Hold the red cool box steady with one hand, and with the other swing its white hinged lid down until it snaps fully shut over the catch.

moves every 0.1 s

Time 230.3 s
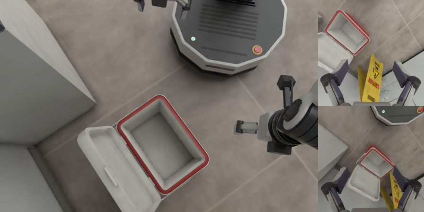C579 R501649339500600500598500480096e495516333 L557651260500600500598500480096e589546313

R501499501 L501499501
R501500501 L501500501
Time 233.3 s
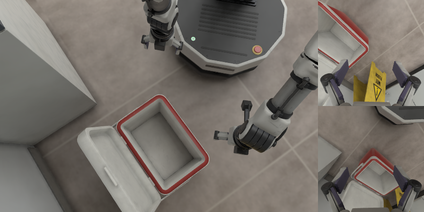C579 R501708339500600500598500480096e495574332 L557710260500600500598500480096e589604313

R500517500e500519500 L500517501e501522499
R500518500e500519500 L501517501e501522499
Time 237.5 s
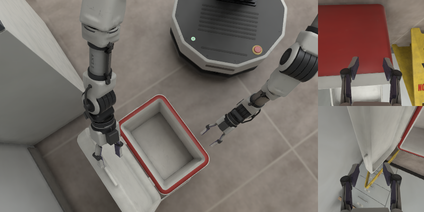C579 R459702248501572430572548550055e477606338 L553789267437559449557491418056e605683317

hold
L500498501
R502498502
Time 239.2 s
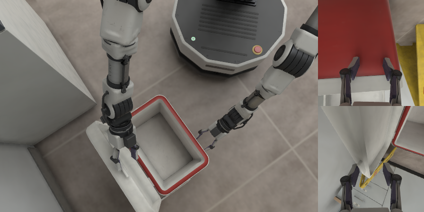C579 R473708247503571429573547550055e485609332 L544789261437559450557491418056e604690322

R535497526501499497500 L499497500499499500500
R529499522
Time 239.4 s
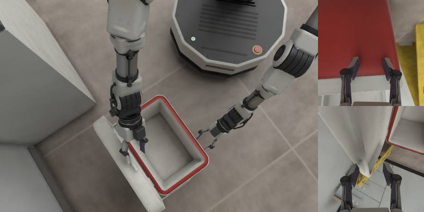C579 R480708251505571430573545551055e488605333 L544789261437559449557490418055e604690322

R522500517501499498500
R513500510
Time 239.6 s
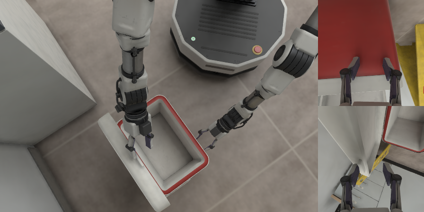C579 R484708254505571430574545551055e490602333 L544789261437559449557490418055e603690322

hold
hold
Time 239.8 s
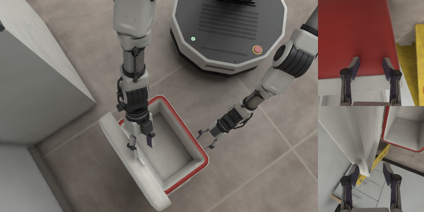C579 R484708255506571430573544551055e490602333 L544789261437559449557490418055e603690322

hold
R504496503499501500460
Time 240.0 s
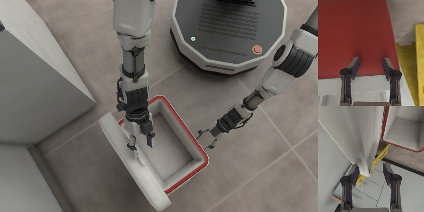C579 R484708255506571430574544551055e490602333 L544789261437559449557490418055e603690322

R508493506499501501460 L498498499
R514496510498500502460
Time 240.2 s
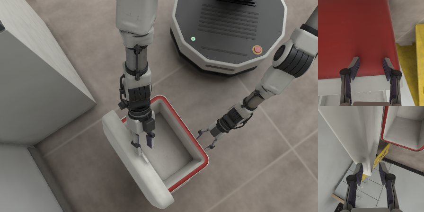C579 R486707256505571429574545550025e492600333 L544789261437559449557490418055e604690322

R519503513497500503462
R526511518496500504500
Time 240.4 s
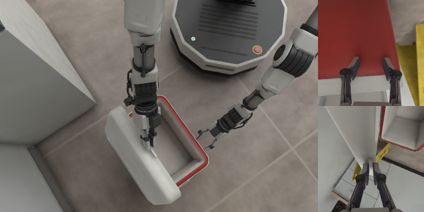C579 R491708260503569427573548549008e495599333 L544789261437559449557490418055e604690322

R532515521495499506500
R535521524494499508500
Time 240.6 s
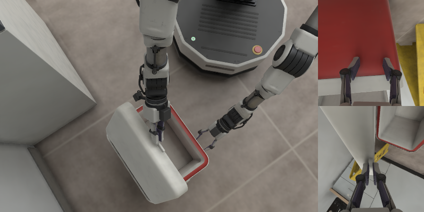C579 R498712264500566425571553547008e501600330 L544789261437559449557490418055e604690322

R535525524493498510500
R534529523493498511500
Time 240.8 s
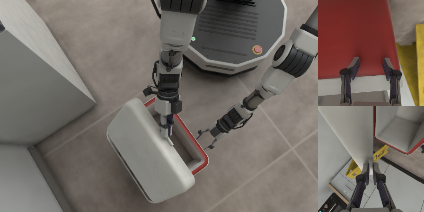C579 R506717269496561421565561544007e510605327 L544789261437559449557490418055e604690322

R532532522493499510500
R531536521492499510500
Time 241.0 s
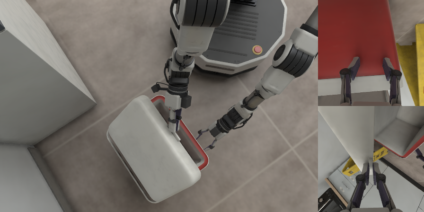C579 R512724274491556418559569542007e520613324 L544789261437559449557490418055e604690322

R528539520491500510500
R525541518491500510500
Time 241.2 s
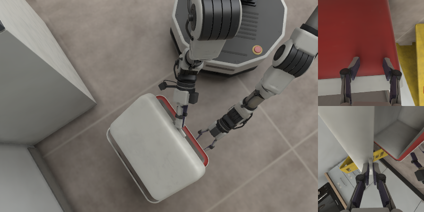C579 R518733278487550414552577537008e528624322 L544789261437559449557490418055e604690322

R523544516490500510500
R520545514490499510500
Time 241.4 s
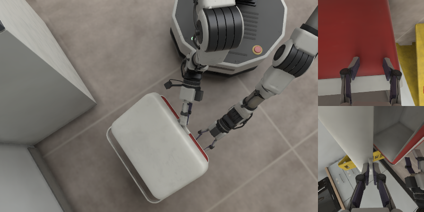C579 R523742281483542411544584531008e534638321 L544789261437559449557490418055e603690322

R517545512490499511500
R513542509491499510500
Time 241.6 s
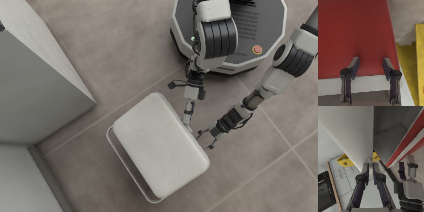C579 R526752284480533408535590525008e535653323 L544789261437559449557490418055e603690322

R510537506492499508500 L498499500
R506531504493499507500 L498498500
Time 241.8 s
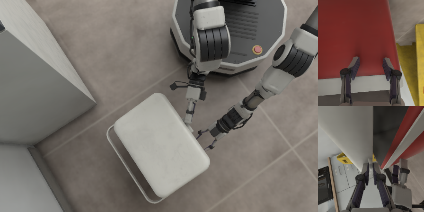C579 R528760285478526406528594520008e535665326 L544789261437559449557491418055e603690322

R504525504494499506500
R502520503495500505500
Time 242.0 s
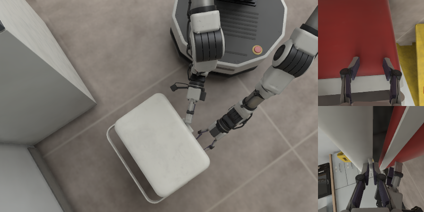C579 R529765285477520405522596516008e534674329 L544789261437559449557490418055e603690322

R501516502496500504500 L498498499
R501512502497500502500
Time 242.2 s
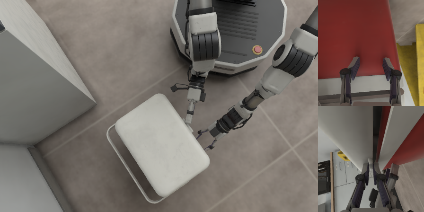C579 R529769285477517404518598513008e533681332 L543789261437559449557491418055e603690323

R500509502498500501500
R500507502 L498498499
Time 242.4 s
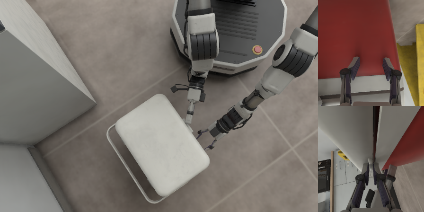C579 R529771285476515404515598511008e532684334 L543789261437559450557491418055e604691323

R500504501
R500502501
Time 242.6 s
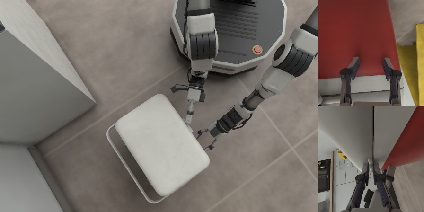C579 R529772285476515404515598511008e532686334 L543789261437559450557491418055e604691323

hold
hold
R502501502500500498540 L499498499499500500540
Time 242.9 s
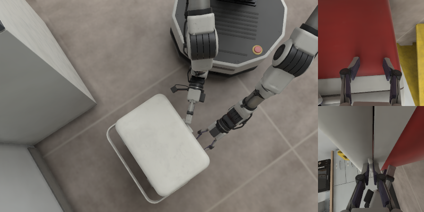C579 R529772285476515404515598511008e532686334 L543789261437559450557491418055e604691323

R504501504500500498540 L500498500
R506500505501500498540 L503498502
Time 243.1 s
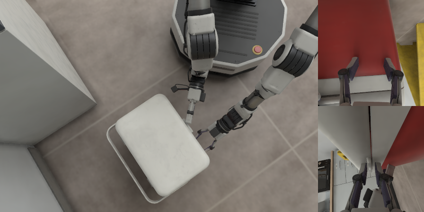C579 R530772286476515404516598511029e533686335 L543789261437559450556490418069e604691323

R507497506500500499540 L506497505500499500500
R506493513500498499540 L512495508
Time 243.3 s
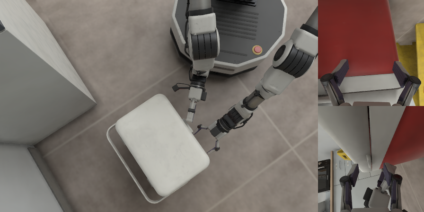C579 R531772287476515404517598511066e534686335 L544788262437559449557490418096e603689321

R503489520500497499530 L516492512
R502485525500497500500 L520488514
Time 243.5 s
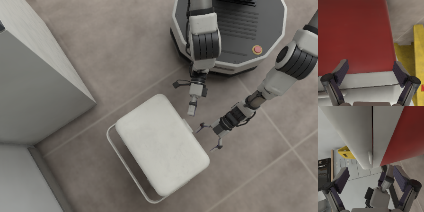C579 R532770292479516404517598512096e534684334 L548787264437559449557490419096e603684318

R503483528500496500500 L522486516
R503483527499496500500 L521486515
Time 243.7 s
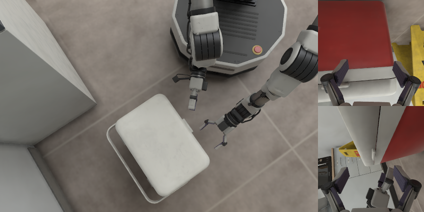C579 R533766298482516403517598513096e535681332 L553784267437559449557490419096e603677314

R502486524499497500500 L518488512
R501490517499498500500 L512492509
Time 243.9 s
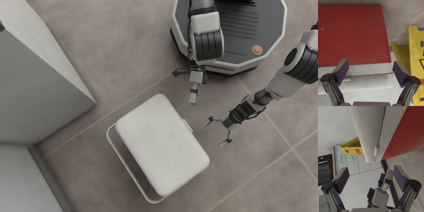C579 R533763303484516403517598514096e535680332 L557782270438559449557490419096e604673312

R501494510 L507495506
R500497505 L503497503
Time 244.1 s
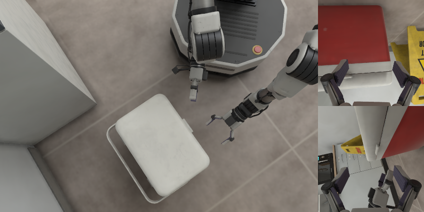C579 R534762305485516402516598513096e535680332 L558781271437559449557490419096e604672311

hold
R500499500500499500500
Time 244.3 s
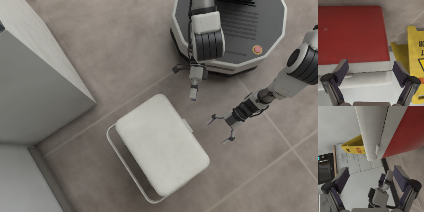C579 R534762306485516402516598513096e535680332 L559780271437559449557490418096e604671311

R500499500
hold
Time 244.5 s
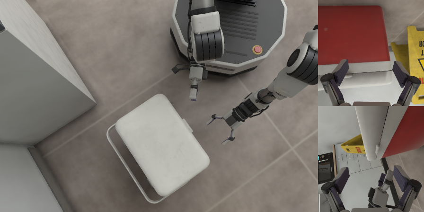C579 R533762306486516402516598514096e535680331 L559780271437559449557490418096e604671311

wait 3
R499500500
hold
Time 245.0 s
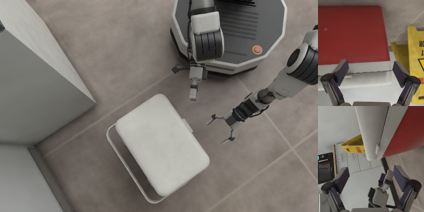C579 R533762306486516402516598514096e535680332 L559780271437559449557490418096e604671311

R500499500
hold
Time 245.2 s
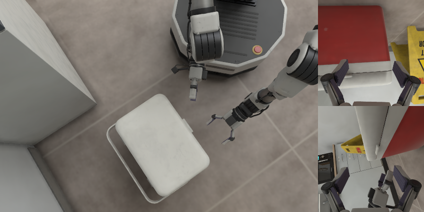C579 R533762306486516402516598514096e534680331 L559780271437559449557490418096e604671311

hold
hold
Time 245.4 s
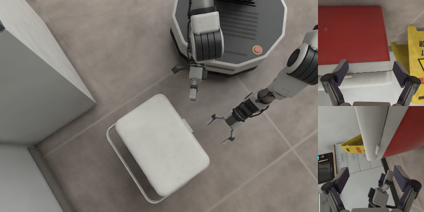C579 R533762306486516402516598514096e535680331 L559780271437559449557490418096e604671311

hold
hold
